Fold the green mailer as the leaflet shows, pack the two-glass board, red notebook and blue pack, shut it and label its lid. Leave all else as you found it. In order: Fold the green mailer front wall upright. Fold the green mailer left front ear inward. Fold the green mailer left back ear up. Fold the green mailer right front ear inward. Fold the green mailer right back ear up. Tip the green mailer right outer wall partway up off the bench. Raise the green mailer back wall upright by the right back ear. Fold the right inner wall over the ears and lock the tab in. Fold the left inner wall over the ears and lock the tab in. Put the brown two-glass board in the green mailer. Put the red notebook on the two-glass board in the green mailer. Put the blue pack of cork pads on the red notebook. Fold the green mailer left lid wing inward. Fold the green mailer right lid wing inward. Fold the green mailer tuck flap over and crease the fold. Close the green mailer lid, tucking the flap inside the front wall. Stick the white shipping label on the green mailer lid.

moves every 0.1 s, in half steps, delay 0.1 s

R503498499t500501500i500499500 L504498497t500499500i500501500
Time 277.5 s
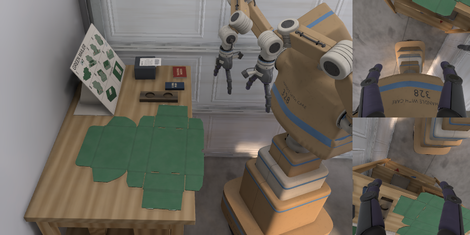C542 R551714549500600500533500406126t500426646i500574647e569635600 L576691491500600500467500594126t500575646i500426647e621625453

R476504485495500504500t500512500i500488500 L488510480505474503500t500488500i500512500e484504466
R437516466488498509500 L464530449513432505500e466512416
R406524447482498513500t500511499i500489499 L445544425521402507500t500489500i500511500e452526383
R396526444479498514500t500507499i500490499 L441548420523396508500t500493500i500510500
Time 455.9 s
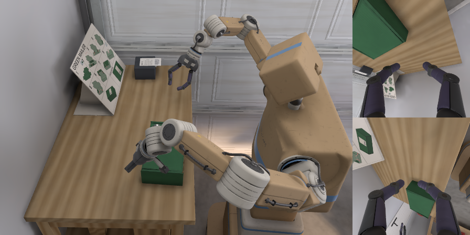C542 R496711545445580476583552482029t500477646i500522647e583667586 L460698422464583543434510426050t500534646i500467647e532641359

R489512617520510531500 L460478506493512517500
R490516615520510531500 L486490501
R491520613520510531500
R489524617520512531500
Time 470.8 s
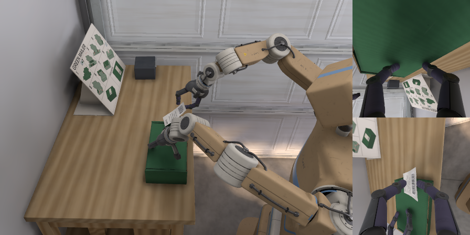C542 R504711506452585521586550492020t500481646i500518647e588647509 L481727465469580551413498450049t500532646i500467646e536662383

hold
R501498498
hold
L501496494t500490501i500512500
Ri500500499 L501476494t500489500
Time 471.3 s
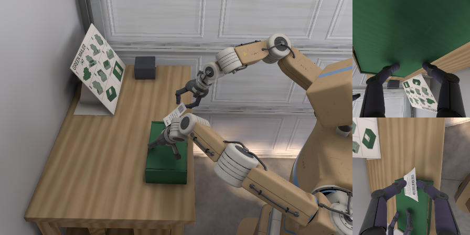C542 R504711506452585521586550492020t500481646i500518647e588647509 L481727465469580551413498450049t500533646i500467646e536662383

L498460478504508497500t500488500i500512500
L495454450511518501500i500508500e482472429
L492462421516528504500t500493498i500509498
L490468408520534506500t500495500i500504500
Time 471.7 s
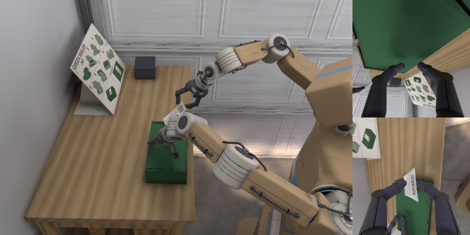C542 R504711506452585521586550492020t500481646i500518646e588647509 L480720459473578556410500457023t500521646i500481646e533656370

Ri500500501 L488470407521536507500t500495498i500507498
L487472409521536507500t500488496i500518493
L490478431515526506500t500497499i500504499
L496488461508514502500t500492498i500511496
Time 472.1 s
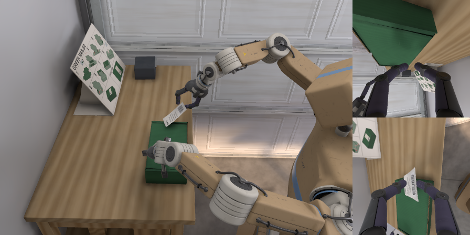C542 R504711505452585521586550492020t500481646i500518647e588647509 L478714441485568572402500480001t500511643i500493643e530658348

Lt500506503i500491504
hold
Li500491504
hold
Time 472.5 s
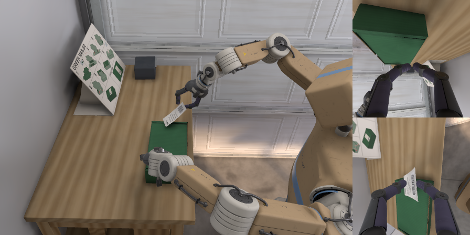C542 R504711505452585521586550492020t500481646i500518647e588647509 L477714439488567573401500484010t500514646i500488645e530659347

hold
L504496502
hold
Ri500501500 L504496502
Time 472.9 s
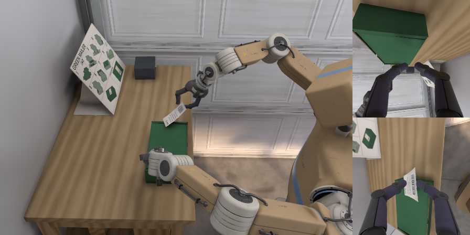C542 R504711505452585521586550492020t500481646i500518647e588647509 L478714439488567573401500483013t500516646i500485647e530659347

hold
hold
R503498477501498503500
R502498454502496505500i500500499
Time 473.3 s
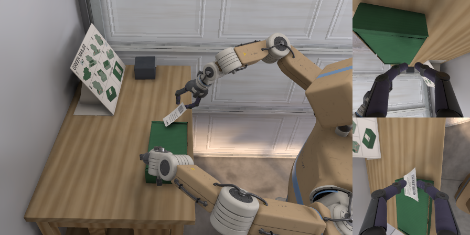C542 R504711504452585521586551493021t500481646i500519647e588647508 L477714439488567573401500483013t500516646i500485647e530659347

R500498441501496507500
R500500441501496507500
R499502443501496507500e492498473
R499504443501496510500 L504498502
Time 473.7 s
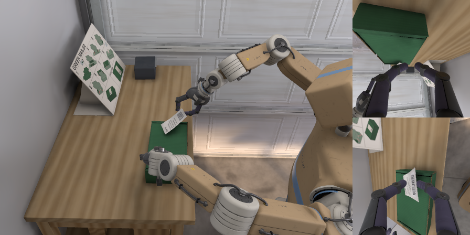C542 R503711492447582520583555496020t500481646i500518646e587646504 L477714439488567573401500483013t500516646i500485647e530659347

R500508445501498512500
R500512445501500512500i500500501
R500512445501500512500
R498514444501500512500i500499501
